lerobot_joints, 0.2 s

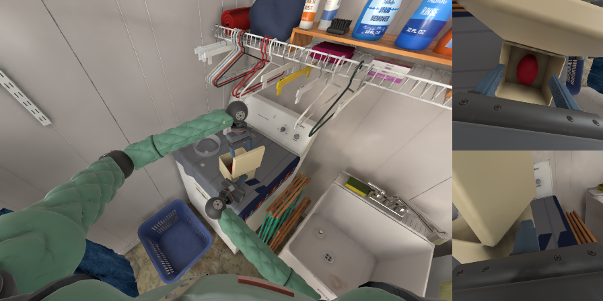R joints -1 11 -46 113 103 88 76, 589 -78 98, 78 -62 -9, -62 -78 0, 0. L joints 55 22 -66 103 -106 100 -77, 665 -61 187, -21 -15 -97, -51 86 -2, 80. Torso joints 937. Head 1 47. Camera 143 2 780, 67 1 -74, 2 -100 0
{"right_j1.pos": -0.7, "right_j2.pos": 10.8, "right_j3.pos": -46.3, "right_j4.pos": 112.5, "right_j5.pos": 102.7, "right_j6.pos": 88.3, "right_j7.pos": 75.8, "right_grip.pos": 0, "left_j1.pos": 54.8, "left_j2.pos": 22.3, "left_j3.pos": -65.9, "left_j4.pos": 102.9, "left_j5.pos": -106.3, "left_j6.pos": 100.0, "left_j7.pos": -76.8, "left_grip.pos": 72, "t1.pos": 936.9, "pan.pos": 1.2, "tilt.pos": 47.3}

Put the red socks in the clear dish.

{"right_j1.pos": -0.7, "right_j2.pos": 10.8, "right_j3.pos": -46.3, "right_j4.pos": 112.5, "right_j5.pos": 102.7, "right_j6.pos": 88.3, "right_j7.pos": 75.8, "right_grip.pos": 0, "left_j1.pos": 55.1, "left_j2.pos": 22.7, "left_j3.pos": -67.4, "left_j4.pos": 102.2, "left_j5.pos": -108.3, "left_j6.pos": 99.7, "left_j7.pos": -78.4, "left_grip.pos": 79, "t1.pos": 937.0, "pan.pos": 1.2, "tilt.pos": 47.3}
